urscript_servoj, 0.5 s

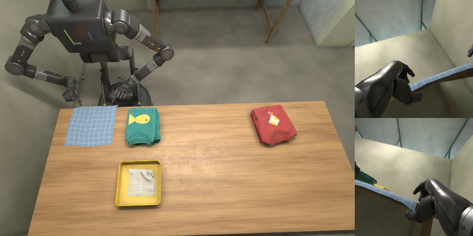R joints 31 52 -108 107 -101 -85 142, 314 -135 -4, 83 47 -31, 35 0 94, 34, tips 15 13 125, 15 81 125, 6 43 75, -10 41 66, -22 39 60. L joints -1 47 -66 108 -118 -62 147, 315 110 -2, 82 -47 -31, -35 0 -94, 32, tips 15 -14 125, 15 -80 126, 7 -44 74, -10 -40 66, -21 -39 59. Torso joints 273. Base. Camera 956 496 1074, -42 1 -91, 4 100 -1
servoj([0.5390, 0.8993, -1.8854, 1.8667, -1.7705, -1.4820, 2.4866]) # right
rq_move(164) # right
set_thumb([0.015, 0.013, 0.125]) # right
set_index([0.015, 0.081, 0.125]) # right
set_middle([0.006, 0.043, 0.075]) # right
set_ring([-0.010, 0.041, 0.066]) # right
set_little([-0.022, 0.039, 0.060]) # right
servoj([-0.0131, 0.8263, -1.1584, 1.8781, -2.0531, -1.0831, 2.5593]) # left
rq_move(169) # left
set_thumb([0.015, -0.014, 0.125]) # left
set_index([0.015, -0.080, 0.126]) # left
set_middle([0.007, -0.044, 0.074]) # left
set_ring([-0.010, -0.040, 0.066]) # left
set_little([-0.021, -0.039, 0.059]) # left
set_torso([0.273])
set_base([0.000, 0.000, 0.0000])

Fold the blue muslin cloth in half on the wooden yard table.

servoj([0.5365, 0.8390, -1.8665, 1.7419, -1.8408, -1.5454, 2.5172]) # right
rq_move(159) # right
set_thumb([0.015, 0.011, 0.125]) # right
set_index([0.015, 0.082, 0.125]) # right
set_middle([0.006, 0.043, 0.074]) # right
set_ring([-0.010, 0.040, 0.066]) # right
set_little([-0.021, 0.039, 0.060]) # right
servoj([0.0359, 0.7785, -1.1713, 1.7617, -2.1564, -1.1677, 2.6210]) # left
rq_move(167) # left
set_little([-0.021, -0.039, 0.058]) # left
set_base([0.000, 0.000, 0.0002])
